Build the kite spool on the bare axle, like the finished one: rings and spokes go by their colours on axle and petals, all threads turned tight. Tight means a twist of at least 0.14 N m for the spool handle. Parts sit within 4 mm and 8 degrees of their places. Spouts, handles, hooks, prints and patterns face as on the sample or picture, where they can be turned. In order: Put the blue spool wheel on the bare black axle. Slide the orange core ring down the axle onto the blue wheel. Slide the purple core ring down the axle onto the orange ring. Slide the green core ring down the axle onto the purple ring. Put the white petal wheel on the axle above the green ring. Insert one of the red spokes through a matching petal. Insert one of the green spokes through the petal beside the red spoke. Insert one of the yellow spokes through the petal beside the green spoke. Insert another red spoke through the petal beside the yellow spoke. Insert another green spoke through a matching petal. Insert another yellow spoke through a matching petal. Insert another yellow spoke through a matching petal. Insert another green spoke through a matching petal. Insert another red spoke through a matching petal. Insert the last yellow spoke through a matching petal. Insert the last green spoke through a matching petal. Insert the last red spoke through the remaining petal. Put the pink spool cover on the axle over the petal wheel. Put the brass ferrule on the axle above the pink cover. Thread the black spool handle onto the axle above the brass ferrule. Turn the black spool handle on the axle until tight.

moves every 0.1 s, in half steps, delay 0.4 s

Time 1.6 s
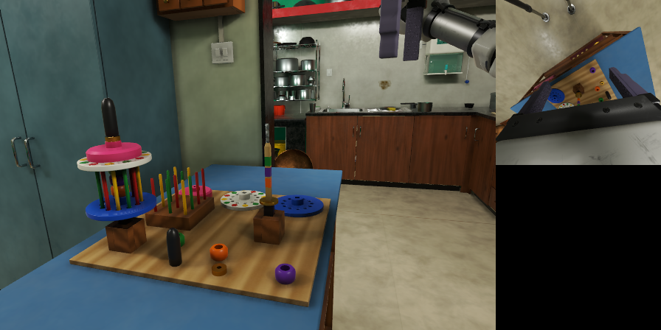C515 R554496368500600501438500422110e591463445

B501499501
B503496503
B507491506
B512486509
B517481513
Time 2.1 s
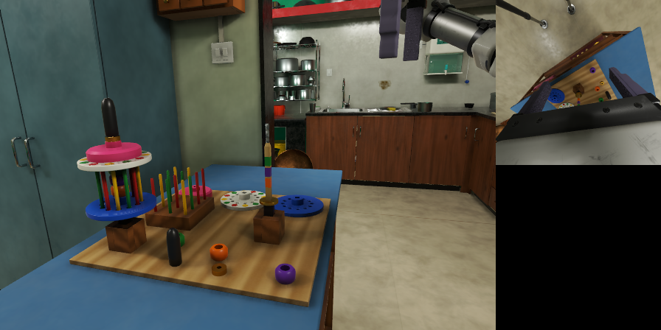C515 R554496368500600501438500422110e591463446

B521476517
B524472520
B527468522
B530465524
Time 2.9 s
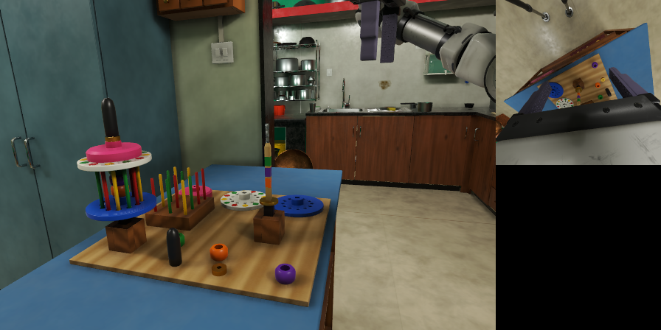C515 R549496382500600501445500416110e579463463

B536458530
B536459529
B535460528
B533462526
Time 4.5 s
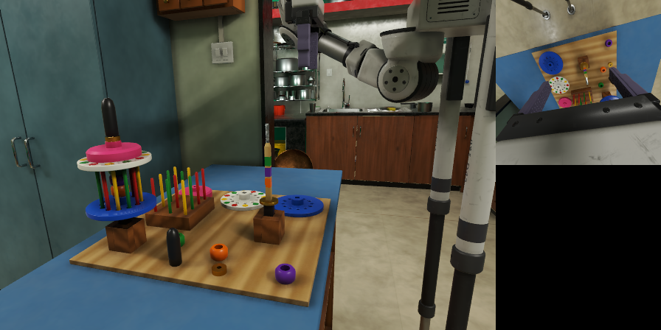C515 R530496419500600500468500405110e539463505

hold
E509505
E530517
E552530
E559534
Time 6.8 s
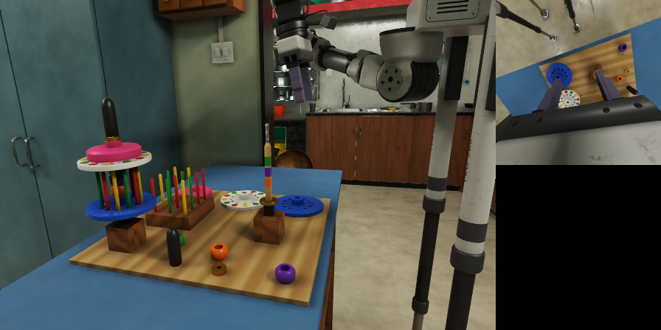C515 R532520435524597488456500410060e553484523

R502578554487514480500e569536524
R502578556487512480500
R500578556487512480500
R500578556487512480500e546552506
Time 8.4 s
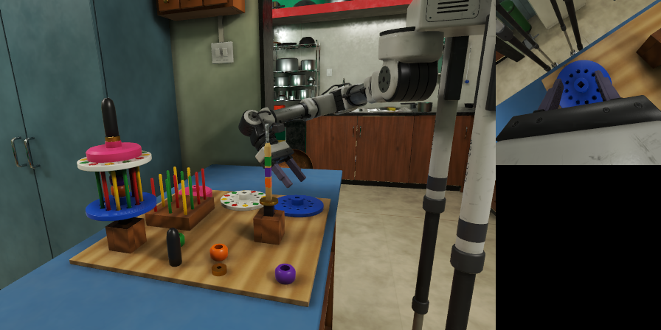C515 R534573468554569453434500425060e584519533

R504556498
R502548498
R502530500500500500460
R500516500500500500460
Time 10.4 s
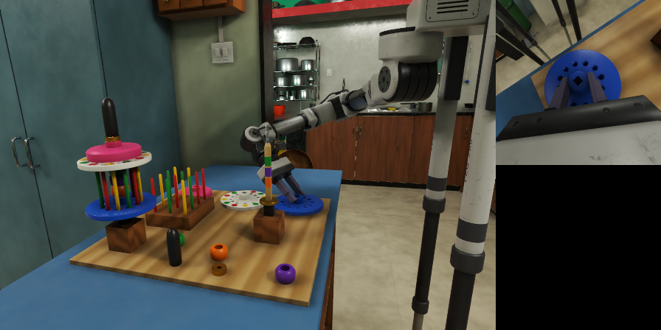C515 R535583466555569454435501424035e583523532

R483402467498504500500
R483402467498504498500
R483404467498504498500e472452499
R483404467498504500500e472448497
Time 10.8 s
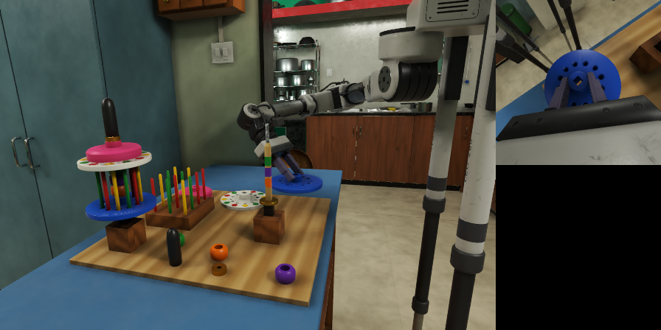C515 R532563462554570453433501426035e580515533

R483404465500504500500e472450495
R485404465500504500500e468452491
R483404467498506500500e472446489
R481406465498506498500
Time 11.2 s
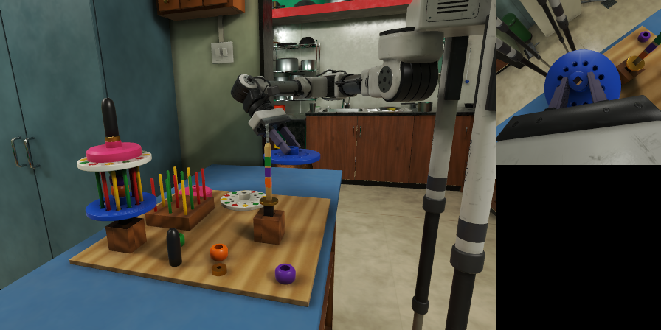C515 R528542455552570451431501428035e574505533

R479420457500506498500
R474440447500506500500
R464464431498508500500
R457484416498512500500e441474470
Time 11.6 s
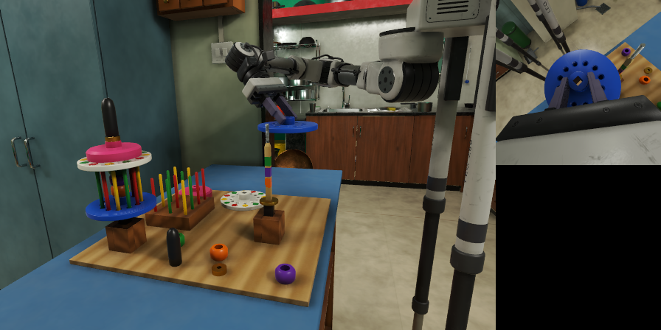C515 R524521448550570449428501431035e567493530

R457498416500512500500
R463508427500510500500
R474520449498508500500
R485526473
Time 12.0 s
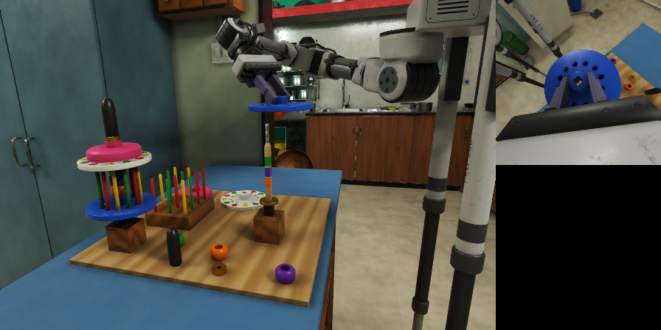C515 R516512431547569445423501436035e556486525

R492518490500502502500
hold
hold
hold
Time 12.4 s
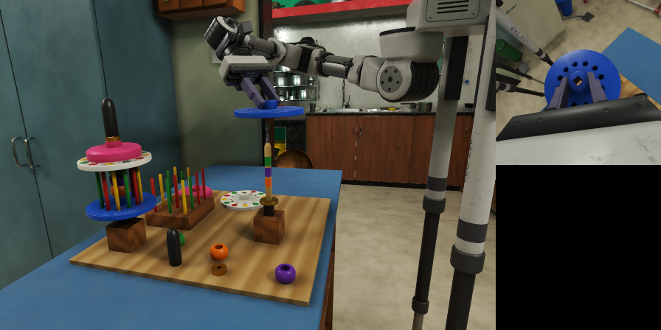C515 R511516421544569443420501439035e547486520

R500514504500502500500
R498528506
R498546504
R500558502e502520504
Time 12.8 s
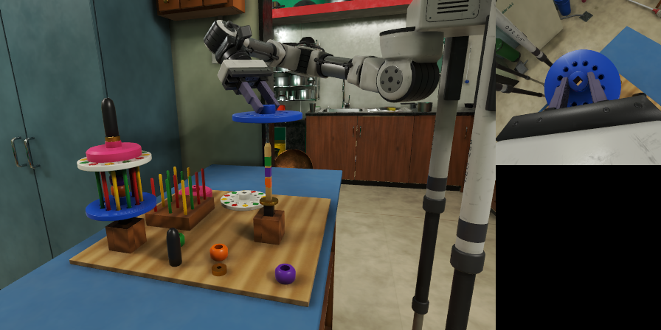C515 R511517421544570443420501440035e547486520

R500560500
R500556500
R500562500
R500572500
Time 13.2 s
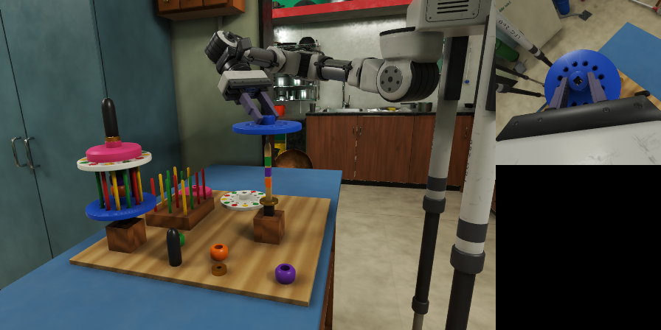C515 R511528422543570443420501440035e548491521

R500582500
R500586500
R500584500e498534498
R500578502
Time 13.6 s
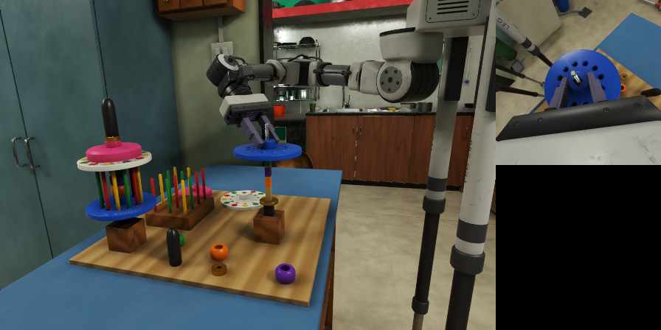C515 R511542422544569443420501440035e547498522

R500560502
R500538500
R498516500
hold
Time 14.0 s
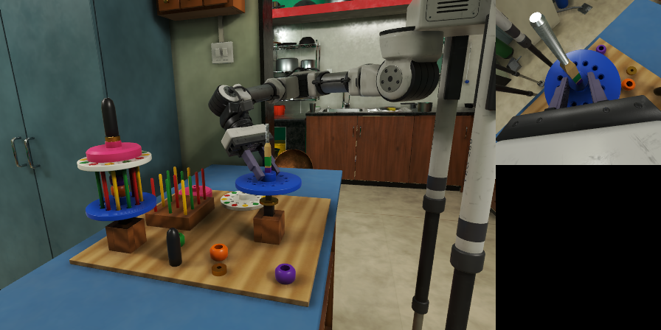C515 R511560422544569443420501440035e547506521

hold
R500502500502500500521
hold
hold
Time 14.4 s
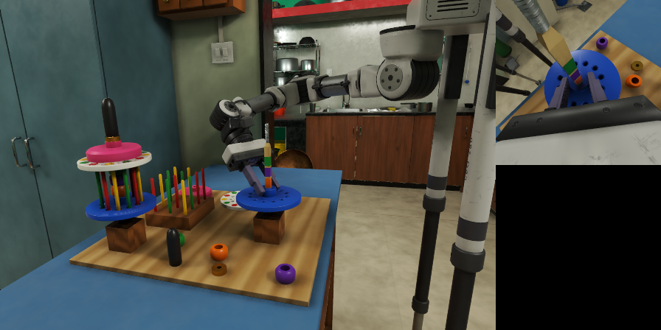C515 R511563422544569443420501440035e547509521

hold
hold
hold
R500496500
R500478500498500500500
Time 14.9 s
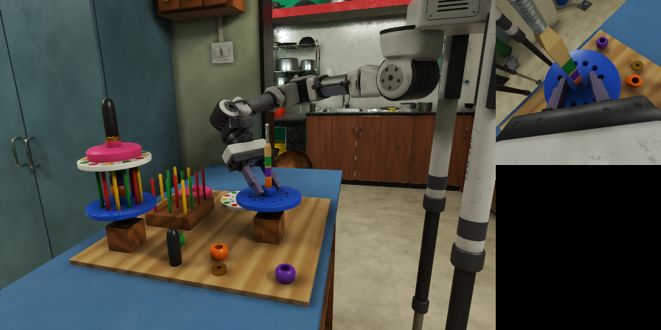C515 R511563422544570443420501440055e546509521

R500454500498500500504
R500426500
R500402500
R500390500e502440500
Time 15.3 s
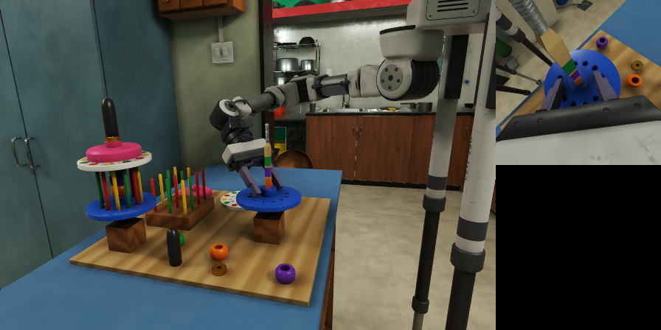C515 R511560422544569443420501440056e547508521

R500388498
R496388496500500500500
R488394492502500502500
R475418479506498504500
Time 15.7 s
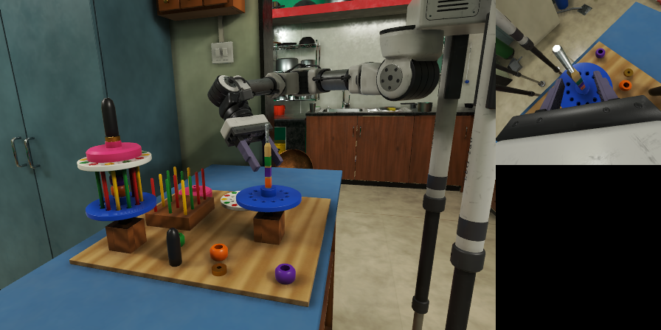C515 R511542422543570443420501440060e547498522

R459446469510496506500e453446456
R443482458514494510500
R434516454516494513500
R441554458514496512500
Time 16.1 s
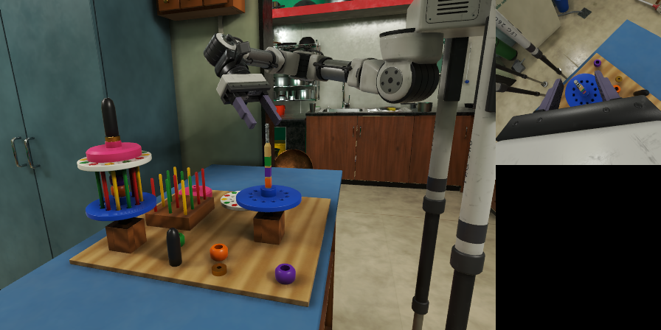C515 R508521420542572445420501440060e544487518

R453584468512496510500
R461600475510498508500
R463606477510498508500e465528467
R465606477508498508500e467530467
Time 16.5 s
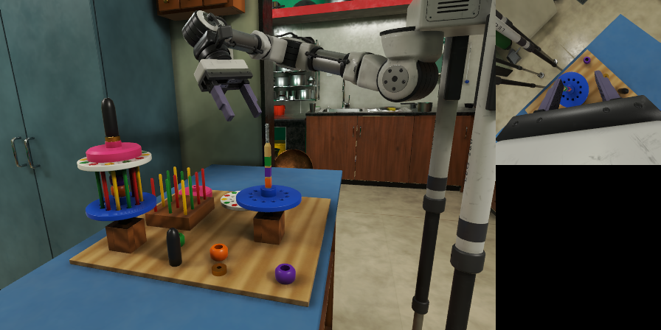C515 R495523411538581455423501437060e532481506

R467606477508498508500e467538467
R471606479508498508500e469542467
R477608483506498506500e475544471
R484608491e483546479
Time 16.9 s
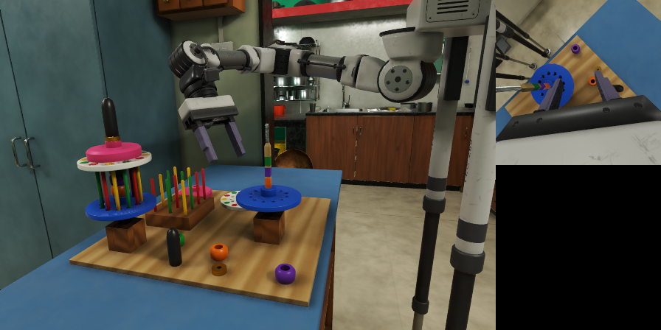C515 R487548405534586462424501435060e524488499

R492604496502500502500e488548486
R498580500
R500552500
R500526500
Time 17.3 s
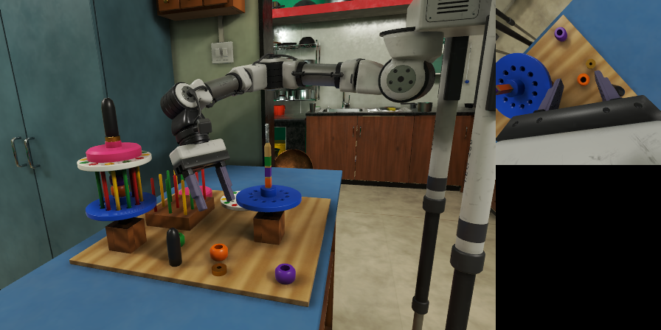C515 R483569402532588466425501433060e518498492

hold
hold
hold
hold
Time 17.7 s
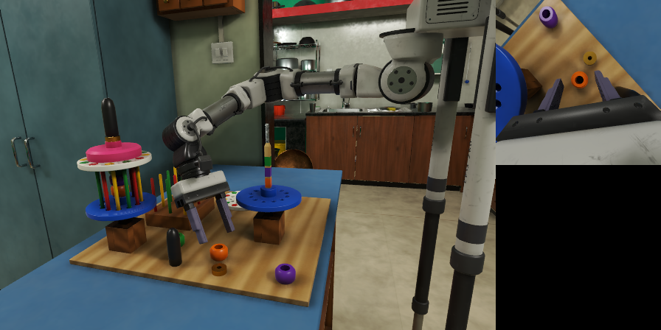C515 R483581402532589466426501433060e517504491

R500508500
R502520502
R502532502
R502538500
R502530500
R500520500500500500460
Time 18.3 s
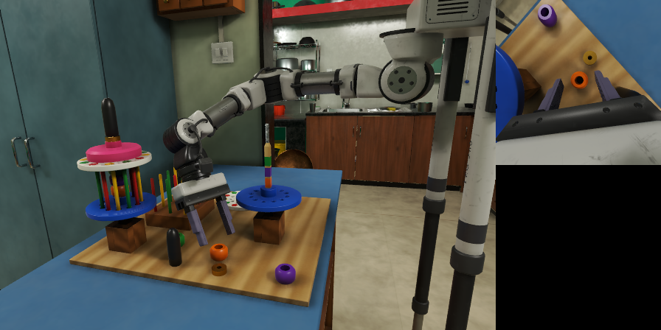C515 R483583402532589466425501433060e517505491

R498510500500500500460
R500506500500500500460
R500502500500500500460
R500500500500500500460
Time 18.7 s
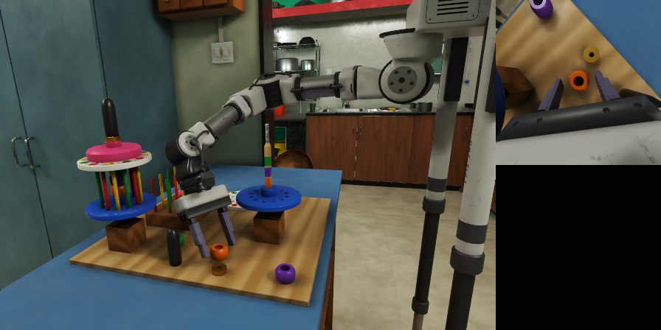C515 R483590402532589466426501433060e517509490

hold
hold
R500482500
R500462502
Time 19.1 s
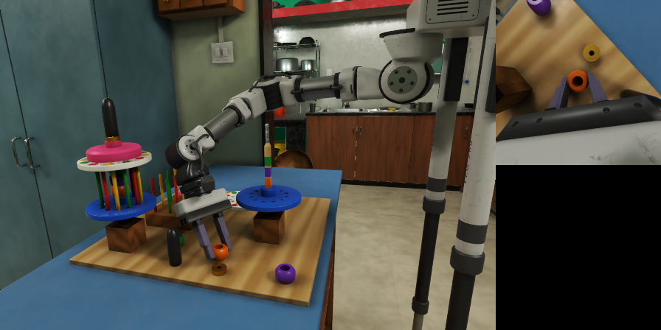C515 R483591402532589466426501433034e517510490

R502436502
R504414502
R508402504
R512400508
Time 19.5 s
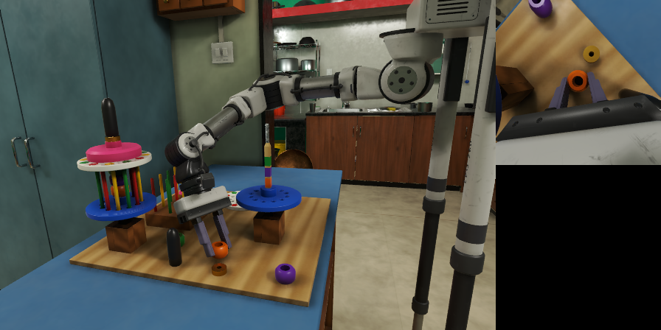C515 R483587402532589466426501433034e517507491

R516402513
R521402517e523440523
R527404521
R531406521
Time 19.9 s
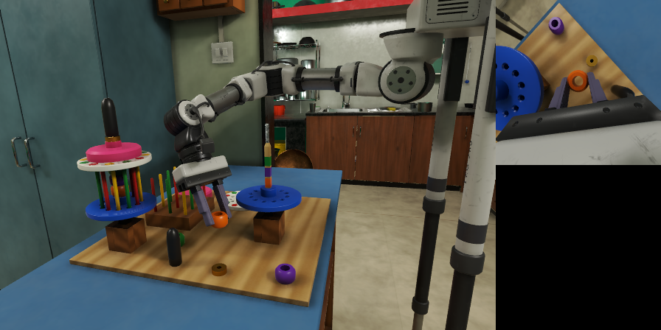C515 R484567403531589466425501433034e519497494

R533408523
R533408523
R533408523
R533410523e537454521
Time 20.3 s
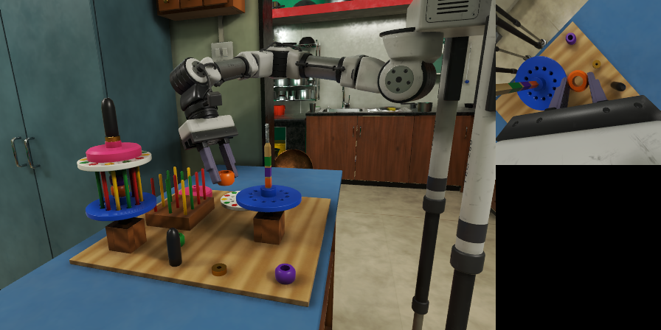C515 R489546407531589466425501434034e525485500

R539420527
R545436532
R553464538
R553492538
